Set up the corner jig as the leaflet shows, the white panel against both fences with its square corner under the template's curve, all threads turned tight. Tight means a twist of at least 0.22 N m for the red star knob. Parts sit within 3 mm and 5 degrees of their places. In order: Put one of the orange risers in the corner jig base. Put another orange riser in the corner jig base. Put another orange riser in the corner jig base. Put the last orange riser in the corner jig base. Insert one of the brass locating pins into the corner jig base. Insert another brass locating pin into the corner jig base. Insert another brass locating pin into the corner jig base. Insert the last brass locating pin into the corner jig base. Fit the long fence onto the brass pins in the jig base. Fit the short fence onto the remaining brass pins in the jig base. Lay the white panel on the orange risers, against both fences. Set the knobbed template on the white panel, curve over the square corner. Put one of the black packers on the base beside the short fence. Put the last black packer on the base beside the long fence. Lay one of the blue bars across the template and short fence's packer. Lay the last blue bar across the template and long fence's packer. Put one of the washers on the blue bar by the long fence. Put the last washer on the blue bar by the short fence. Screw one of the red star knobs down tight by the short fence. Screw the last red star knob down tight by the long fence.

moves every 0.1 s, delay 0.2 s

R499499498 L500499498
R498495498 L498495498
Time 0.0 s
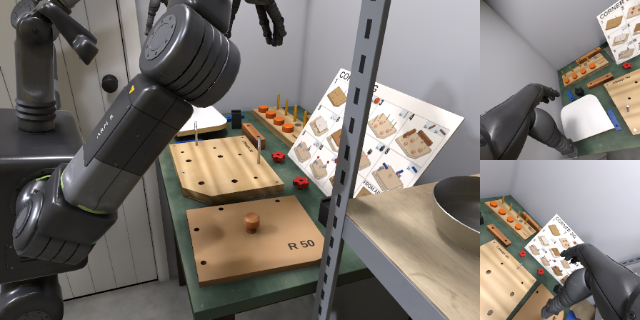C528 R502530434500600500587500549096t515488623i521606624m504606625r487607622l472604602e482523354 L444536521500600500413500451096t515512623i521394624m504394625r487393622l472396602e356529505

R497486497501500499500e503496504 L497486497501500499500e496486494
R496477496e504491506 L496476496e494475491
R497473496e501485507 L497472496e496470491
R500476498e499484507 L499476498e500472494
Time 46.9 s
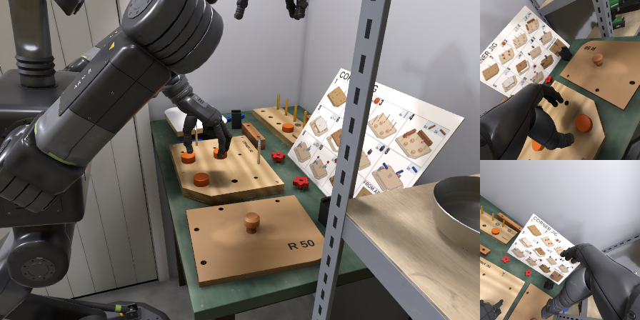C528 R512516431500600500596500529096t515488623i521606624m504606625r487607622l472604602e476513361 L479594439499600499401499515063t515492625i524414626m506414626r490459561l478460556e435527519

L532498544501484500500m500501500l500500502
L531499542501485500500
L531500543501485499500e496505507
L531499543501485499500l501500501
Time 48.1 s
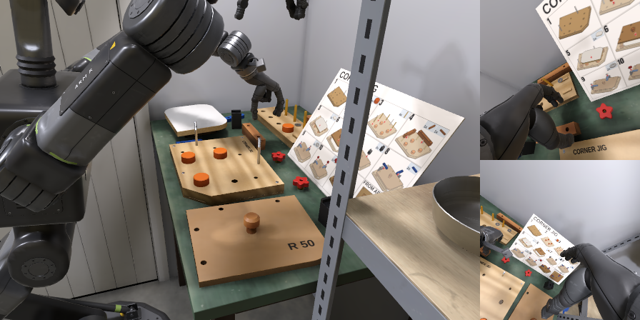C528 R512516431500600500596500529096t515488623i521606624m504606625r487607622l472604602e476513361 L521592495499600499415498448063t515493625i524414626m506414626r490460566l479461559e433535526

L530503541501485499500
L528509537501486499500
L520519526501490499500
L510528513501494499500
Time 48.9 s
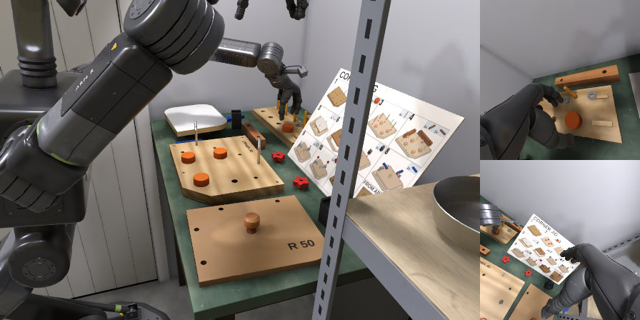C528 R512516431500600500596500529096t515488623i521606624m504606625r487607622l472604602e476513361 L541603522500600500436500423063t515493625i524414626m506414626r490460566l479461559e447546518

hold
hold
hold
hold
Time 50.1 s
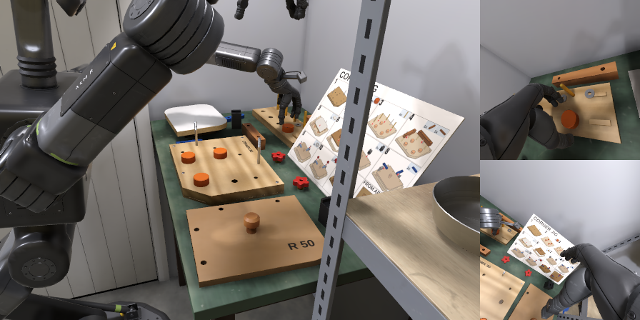C528 R512516431500600500596500529096t515488623i521606624m504606625r487607622l472604602e476513361 L541605521500600500436500423063t515493625i524414626m506414626r490460566l479461559e447548518

L499516500t500496500i500504500m500506500e502506499
L499513500t500496500i500505500m500506500e504505498
L499508499t500496500m500506500e503505499
Lt500496500i500505500m500506500
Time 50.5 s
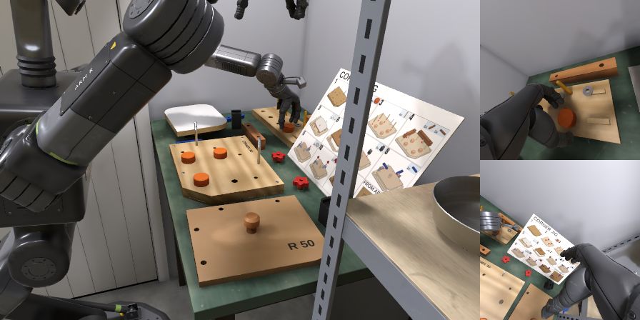C528 R512516431500600500596500529096t515488623i521606624m504606625r487607622l472604602e476513361 L541610521500600500436500423055t515489625i524418626m506419626r490460566l479461559e447549518

Lt500496500i500505500m500506500
Lt500496500i500506500m500506500
Lt500496500i500506500m500507500
Lt500495500i500506500m500501499
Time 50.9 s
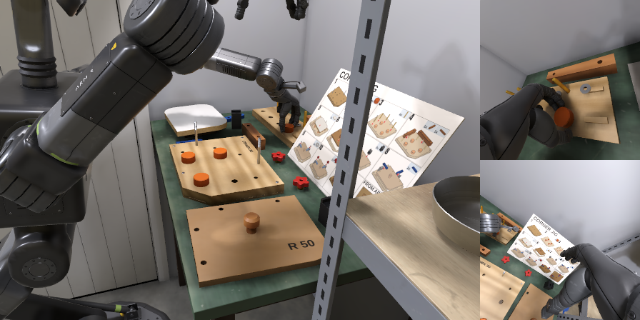C528 R512516431500600500596500529096t515488623i521606624m504606625r487607622l472604602e476513361 L541613521500600500436500423044t515484625i524424626m506427626r490460566l479461559e448550518

Lt500495500i500506500
Lt500495500i499501500
Lt500496499i499504499m500505499
Lt501488498i499509498m500509498r500500498l500500498
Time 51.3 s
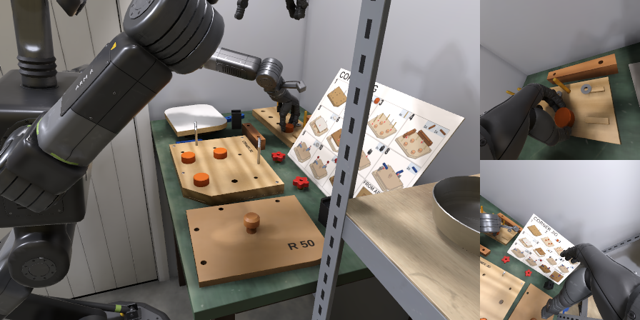C528 R512516431500600500596500529096t515488623i521606624m504606625r487607622l472604602e476513361 L541612521500600500436500423035t515480625i524429626m506429626r490460566l479461559e448550518

Lt502481495i499513496m500513496r500500497
Lt502479494i498513496l501500497
Li498512497r500500497
L499497498r500500497l501499498
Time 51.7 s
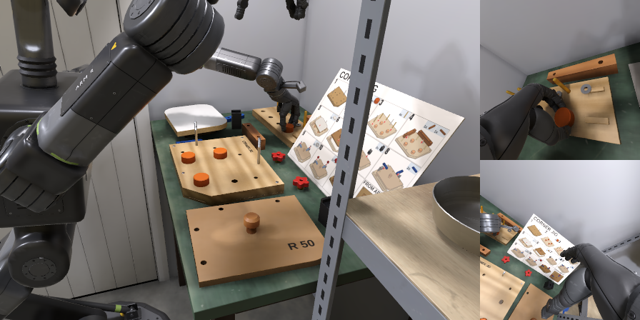C528 R512516431500600500596500529096t515488623i521606624m504606625r487607622l472604602e476513361 L541613521500600500436500423032t515478624i525431625m506431625r490460564l479461558e448550518

L499490499r500500497l500500498
L499482499r500500497l500500498
L499473499
L498466498t501486497i499509498m499508498r500499497l500499498
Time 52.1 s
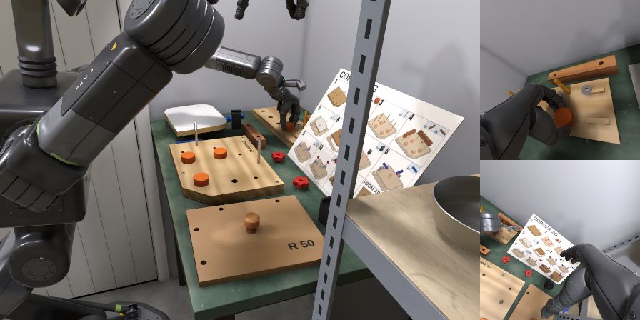C528 R512516431500600500596500529096t515488623i521606624m504606625r487607622l472604602e476513361 L541610521500600500436500423032t515478624i524431625m506431625r490460560l479460555e447550518

L497457496500501500500l500499498
L495454492500503501500l500499498e495480495
L489456480500507500500r499499499e490476499
L483464467500512500500e485477504
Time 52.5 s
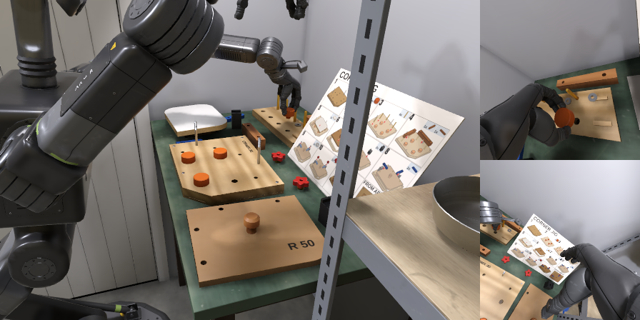C528 R512516431500600500596500529096t515488623i521606624m504606625r487607622l472604602e476513361 L540595520500600500435500424032t515478624i525431625m506431626r490459557l479459552e446544518

L478477459500515500500e485484508
L476484454500517500500t502483496i498509498r500499499l500499499e484486508
L474493452500517501500t502481496i498510498m500509497e486490507
L474497451500518501500t502479494i498512497m500510496r500499499e489493506
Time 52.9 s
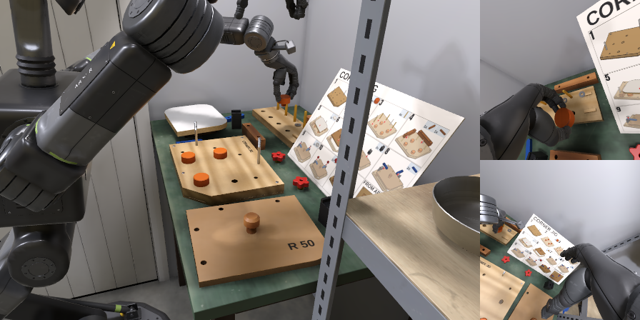C528 R512516431500600500596500529096t515488623i521606624m504606625r487607622l472604602e476513361 L533582506501600500422501437032t515479624i525431625m506431626r490458557l478459552e440535520

L474499451500518500500t502479495e492494504
L474500451499518500500r500499500e494495502
L474499451499518500500e496495500
L475499452500517501500e500496497
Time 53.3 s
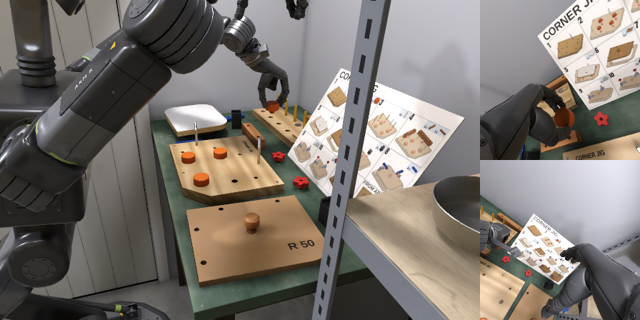C528 R512516431500600500596500529096t515488623i521606624m504606625r487607622l472604602e476513361 L522581485501600501408501460032t515478624i524431626m506431625r490457556l478458551e435531522

L475498451500517501500e502496495
L474499451499518501500e503496494
L474500451499518500500e504496493
L475502452500518500500e507497491
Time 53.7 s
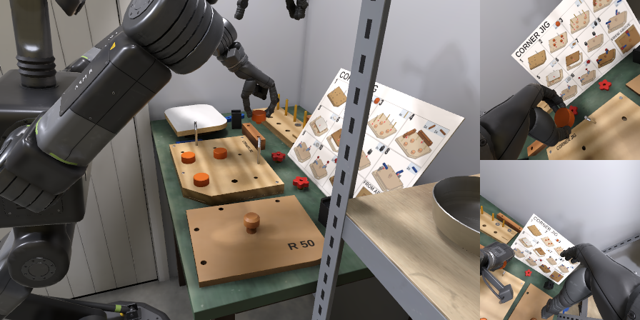C528 R512516431500600500596500529096t515488623i521606624m504606625r487607622l472604602e476513361 L511581465500600501401500485032t515478624i524431626m506431625r490457556l478458551e434528521

L475509453500517500500e510499489
L477516456499516500500e512502488
L481529464499513501500
L487538476500509500500
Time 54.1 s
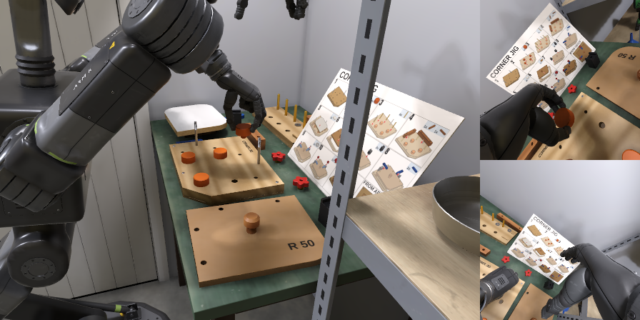C528 R512516431500600500596500529096t515488623i521606624m504606625r487607622l472604602e476513361 L500584444501600501401501511032t515478624i524431626m506431625r490457556l478458551e436527517

L492540488500505500500
L496537496
L498528500e508513500
L499519500e505508500
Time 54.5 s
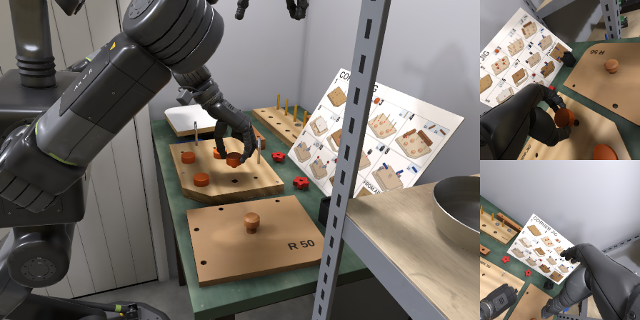C528 R512516431500600500596500529096t515488623i521606624m504606625r487607622l472604602e476513361 L495600435500600500403500523032t515478624i524431626m506431625r490457556l478458551e443532514

L499509499
L499503499
hold
L499499501
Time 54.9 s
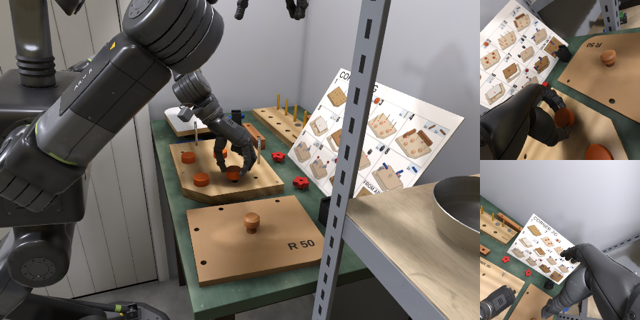C528 R512516431500600500596500529096t515488623i521606624m504606625r487607622l472604602e476513361 L495607435500600500403500523032t515478624i524431626m506431625r490457556l478458551e446536513

hold
L500498502499500500500
L501499503499500501500t501479495
L501501503
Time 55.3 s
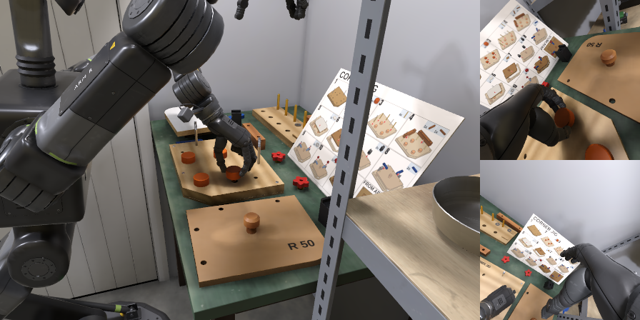C528 R512516431500600500596500529096t515488623i521606624m504606625r487607622l472604602e476513361 L495607436500600500403500523032t515478624i524431626m506431625r490457556l478458551e446536513

L500503501
L499504500
L499504499
L499503499
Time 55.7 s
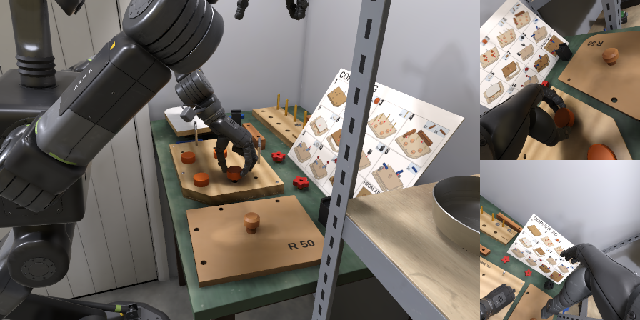C528 R512516431500600500596500529096t515488623i521606624m504606625r487607622l472604602e476513361 L496608436499600499403499523032t515478624i524431626m506431625r490457556l478458551e446537514

L499504500m500509498
L499504500
L499504500
L499504500
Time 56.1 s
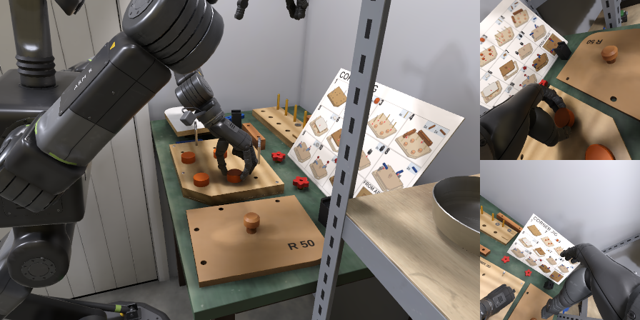C528 R512516431500600500596500529096t515488623i521606624m504606625r487607622l472604602e476513361 L496611436499600499403499522032t514478624i524431625m506431626r490457556l478458551e446539514

L499503500
hold
hold
L499502500
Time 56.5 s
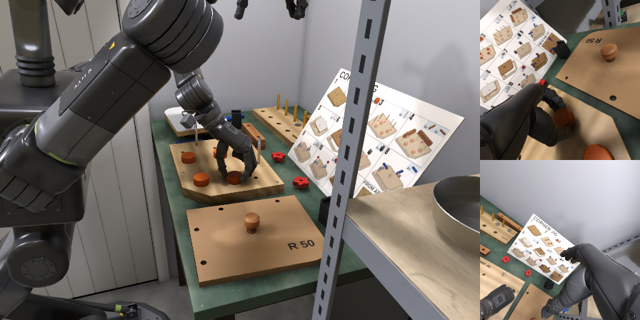C528 R512516431500600500596500529096t515488623i521606624m504606625r487607622l472604602e476513361 L496612436499600499403500523032t514478624i524431625m506431626r490457556l478458551e447540514

L499499500
hold
hold
hold
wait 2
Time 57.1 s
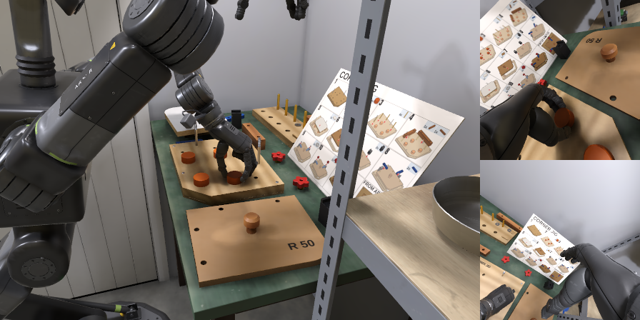C528 R512516431500600500596500529096t515488623i521606624m504606625r487607622l472604602e476513361 L496612436499600499403499523032t514478624i524431625m506431626r490457556l478458551e447540514

Lt502485497i499508498m500507498
L499498500t500496499i500502499m500502499
Lt500501500i500499500m500499500
Lt500501500i500499500m500499500
Lt500501500i500498500m500498500
L499497500t500502500i500498500m500498500
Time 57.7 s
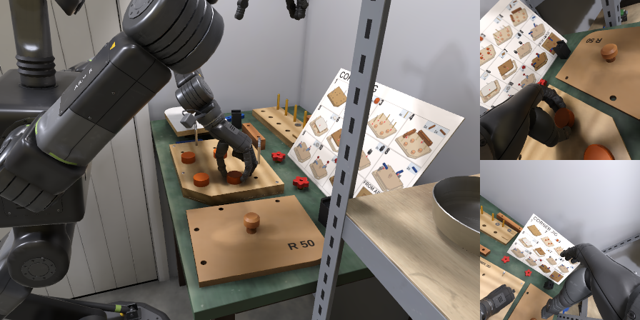C528 R512516431500600500596500529096t515488623i521606624m504606625r487607622l472604602e476513361 L496612436499600499403499523034t514480624i524430625m506430626r490457556l478458551e447540514

L499486500t500506500i500493500m500492500r500501502l500501501
L499473500t500508500i499491500m500491500r500503503l500502504
L499462500t501504500r500502506l501503504
L499456500r500500504l501501505e488479500
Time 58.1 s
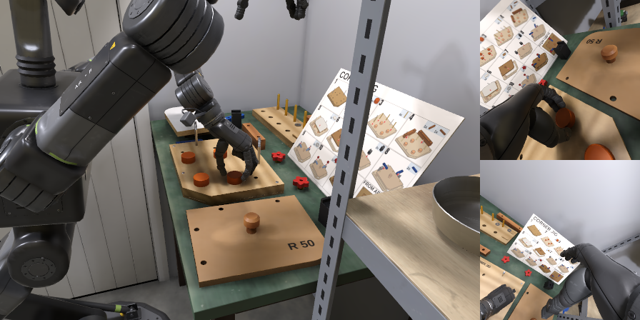C528 R512516431500600500596500529096t515488623i521606624m504606625r487607622l472604602e476513361 L496609436499600499403499523041t514483624i524427626m506426626r490457556l478458551e446538514

L499456500r500500503e488479498
L499461500m501500499r500500502l500500503e490484499
L499470500r500500502e493489499
L499479500r500500502l500500502
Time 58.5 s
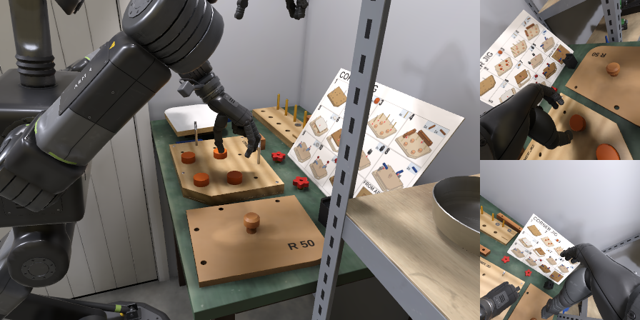C528 R512516431500600500596500529096t515488623i521606624m504606625r487607622l472604602e476513361 L496592436499600499403499523052t515487624i523420625m506420626r490459562l479460556e441530515

L499489500r500500502
hold
Lr500500502
Lr500501501
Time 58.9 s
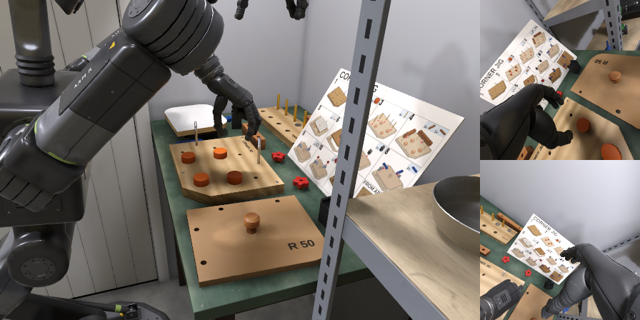C528 R512516431500600500596500529096t515488623i521606624m504606625r487607622l472604602e476513361 L495583436499600499403499523052t515487624i523420625m507420625r490459564l478461559e439526514

hold
hold
L499500500
hold
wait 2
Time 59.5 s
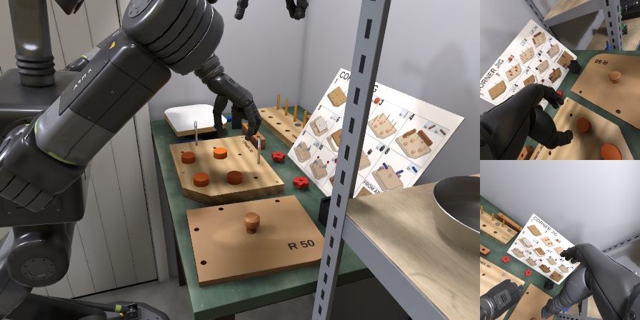C528 R512516431500600500596500529096t515488623i521606624m504606625r487607622l472604602e476513361 L496583436499600499403499523052t515487624i523420625m507420625r490460566l478460559e439527514

B504500500
B515500501
B527499501
B533499501
B529500501
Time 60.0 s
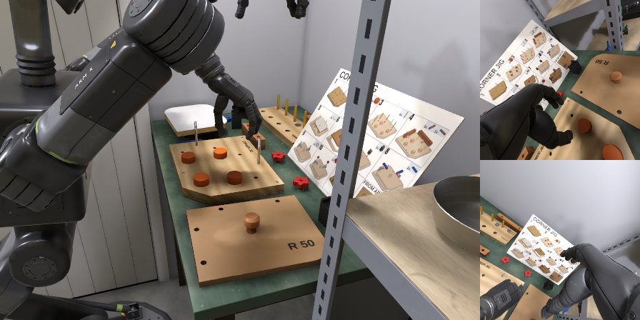C528 R513515431500600500596500529096t515488623i521606624m504606625r487607622l472604602e479513362 L497582437500600500403500522052t515487624i523420625m507420625r490460566l478460559e441527515

B517500501
hold
hold
hold
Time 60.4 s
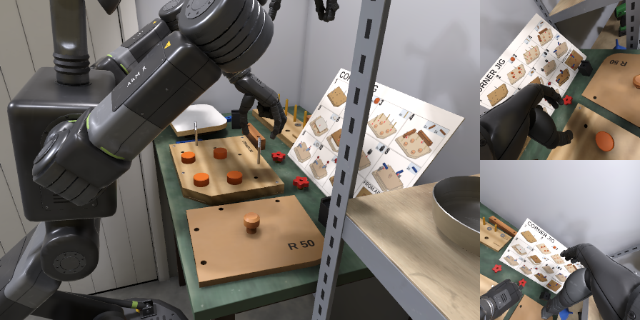C528 R529517436499600500596501529096t515488623i521606624m504606625r487607622l472604602e491513365 L512584442498600499402498522052t515487624i523420625m507420625r490460566l478460559e452527519

hold
hold
hold
L499499500
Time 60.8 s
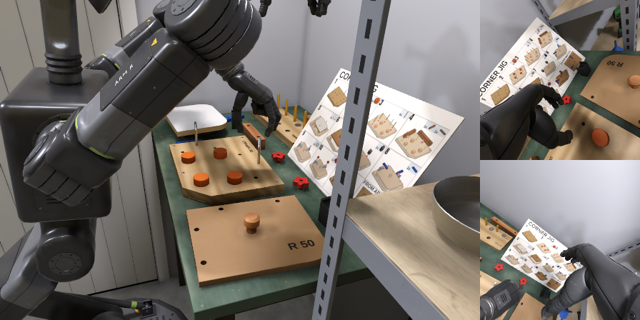C528 R524515435500600500596500529096t515488623i521606624m504606625r487607622l472604602e490513365 L508582440500600500402500522052t515487624i523420625m507420625r490460566l478460559e452526519

hold
hold
hold
L503500513500496500500t500496500i500503500m500503500
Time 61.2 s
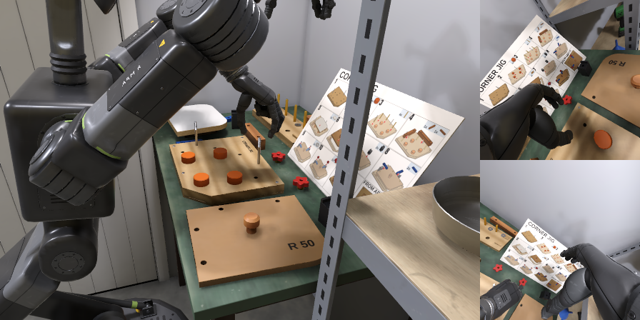C528 R526516435500600500596500529096t515488623i521606624m504606625r487607622l472604602e490513365 L509583441499600499402499522052t515487624i523420625m507420625r490460566l478460559e452527519

L505501527500492500500t500495500i500505500m500505500
L506501539500489500500t500495500i500505500
L507501545500488500500t500496500i500505500m500504500
L508501550500486500500i500502500m500501500e482505520
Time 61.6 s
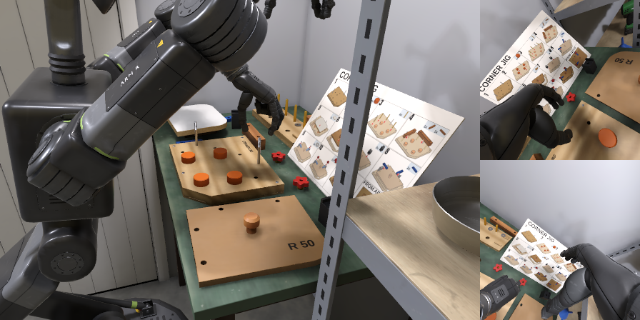C528 R526516435500600500596500529096t515488623i521606624m504606625r487607622l472604602e490513365 L510583446499600499401499516046t515484624i523422625m507422625r490460566l478460559e450527522

L509501551500485500500t500490498i500505499m500504499r500499498l501500499e482504518
L510500552501485500500t500499500i500501500m499500500r500499500l501501500e483505517
L510501551501485500500t500495499i500504499m500503499r500500499e485506515
L509501552501485500500t500504501i500498501m500500501r500500501l500500501
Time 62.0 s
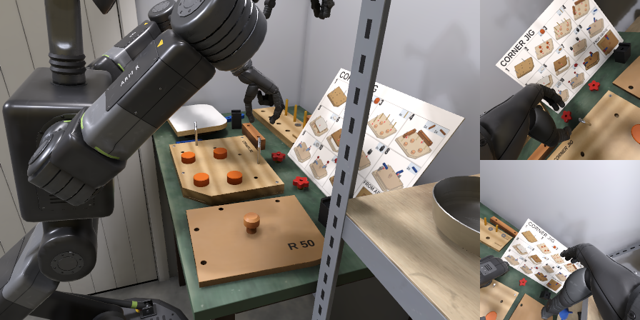C528 R525516436500600500596500529096t515488623i521606624m504606625r487607622l472604602e490513365 L515584467499600499400499496037t515479624i523427625m507426625r490460565l479460559e443530531

L509501551501485500500
L510501551501485499500m500499501
L510501551501485499500e491505508
L509501551500485500500e493504506
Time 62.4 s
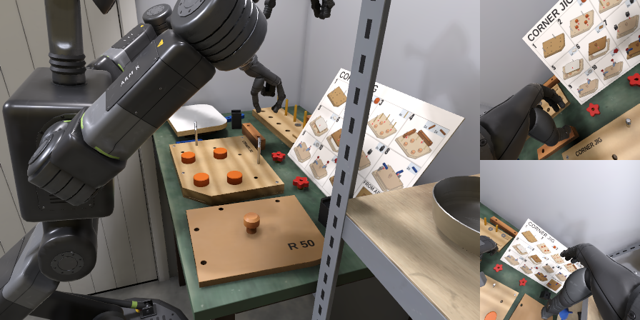C528 R526516436500600500596500529096t515488623i521606624m504606625r487607622l472604602e490513365 L519585490499600499403499474036t515478624i524427626m506427625r490460566l479461559e437533537

L509500550500485500500e495504505
L509501551501485500500
L510501552501485500500
L510502551501485500500
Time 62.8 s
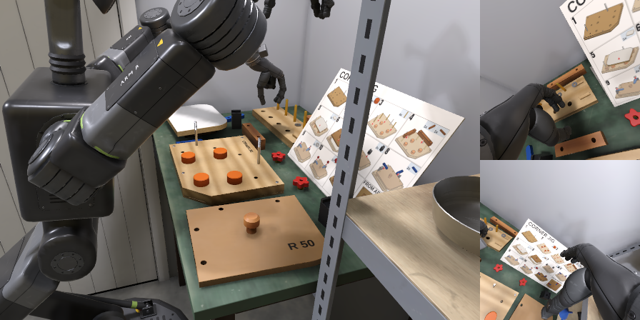C528 R525516436500600500596500529096t515488623i521606624m504606625r487607622l472604602e490513365 L524586512499600499412499453037t515479624i523427626m506427625r490459566l479461560e433536540

L510501551501485499500
L509500550501485499500e507504498
L509500551501484500500e511503495
L510500550501485500500e515504493
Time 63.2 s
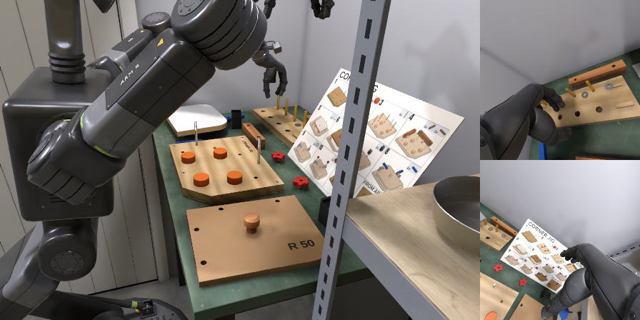C528 R526516436500600500596500529096t515488623i521606624m504606625r487607622l472604602e490513365 L529587535500600499424499435037t515479624i523427626m506427625r490459566l479461560e434539542

L510501550501485500500
L510501550501485499500
L510502547501486499500
L508507539501488499500
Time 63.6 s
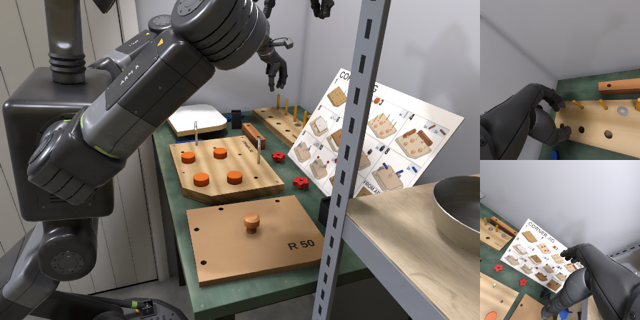C528 R525516436500600500596500529096t515488623i521606624m504606625r487607622l472604602e490513365 L534588558499600499441499419037t515479624i523427626m506427625r490459566l479461560e440541539

L506513527501492499500
L503516514501495500500
L500516504
L499509499
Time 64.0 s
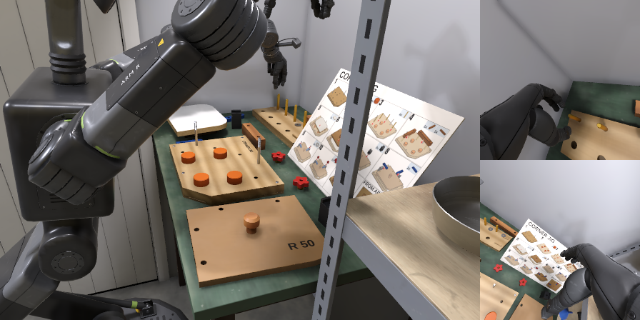C528 R526516436500600500596500529096t515488623i521606624m504606625r487607622l472604602e490513365 L538592575500600499456499410037t515480624i523427626m506427625r490459566l479461560e449547534

hold
hold
hold
hold
